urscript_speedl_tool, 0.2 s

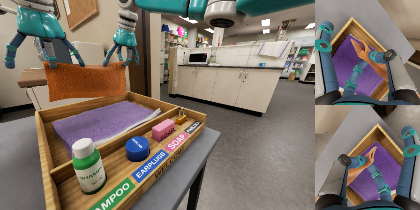R -147 11 504, -27 93 25, 67 37 -64, 1, tips 0 -9 121, 76 0 121, 0 5 118, -76 0 122. L -304 9 339, -29 92 26, -67 -39 64, 2, tips 0 8 121, 75 0 122, 0 -7 118, -75 0 122. Base. Camera 207, 0 37 93, 100 0 0

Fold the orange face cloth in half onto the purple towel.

speedl(in_tool([-0.004, 0.000, 0.001, 0.00, 0.00, 0.00]), a=5) # right
rq_move(255) # right
set_thumb([0.000, 0.000, 0.000]) # right
set_index([0.000, 0.000, 0.000]) # right
set_middle([0.000, 0.000, 0.000]) # right
set_ring([0.000, 0.000, 0.000]) # right
speedl(in_tool([0.005, 0.001, -0.004, 0.00, 0.00, 0.00]), a=5) # left
rq_move(255) # left
set_thumb([0.000, 0.000, 0.000]) # left
set_index([0.000, 0.000, 0.000]) # left
set_middle([0.000, 0.000, 0.000]) # left
set_ring([0.000, 0.000, 0.000]) # left
set_base([0.005, -0.006, 0.10])
